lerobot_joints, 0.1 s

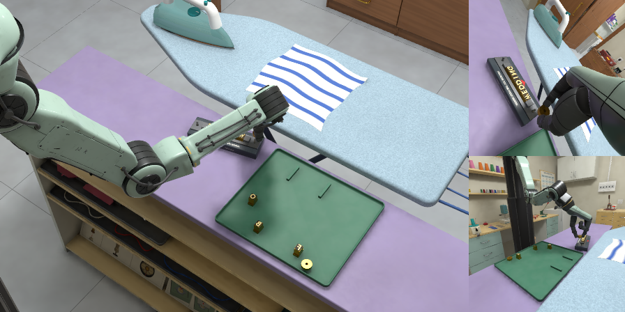R joints -2 26 73 33 -80 -64, 679 143 97, 4 -1 -100, 41 91 1, 9, tips 19 37 148, 21 75 150, 8 54 76, -13 51 67. Torso joints 762. Camera 43 -875 1408, 31 57 -76, 87 -49 -1
{"j1.pos": -2.4, "j2.pos": 26.3, "j3.pos": 72.8, "j4.pos": 32.7, "j5.pos": -79.9, "j6.pos": -64.2, "grip.pos": 7, "thumb_x.pos": 19.2, "thumb_y.pos": 36.7, "thumb_z.pos": 148.2, "index_x.pos": 20.8, "index_y.pos": 74.8, "index_z.pos": 150.2, "middle_x.pos": 8.4, "middle_y.pos": 54.1, "middle_z.pos": 76.2, "ring_x.pos": -13.4, "ring_y.pos": 51.3, "ring_z.pos": 66.9, "t1.pos": 761.9}

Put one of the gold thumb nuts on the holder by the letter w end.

{"j1.pos": -3.8, "j2.pos": 28.8, "j3.pos": 66.2, "j4.pos": 33.3, "j5.pos": -78.6, "j6.pos": -65.8, "grip.pos": 0, "thumb_x.pos": 21.2, "thumb_y.pos": 54.2, "thumb_z.pos": 142.6, "index_x.pos": 23.8, "index_y.pos": 56.2, "index_z.pos": 144.2, "middle_x.pos": 8.3, "middle_y.pos": 53.3, "middle_z.pos": 76.7, "ring_x.pos": -13.3, "ring_y.pos": 51.3, "ring_z.pos": 66.8, "t1.pos": 761.8}
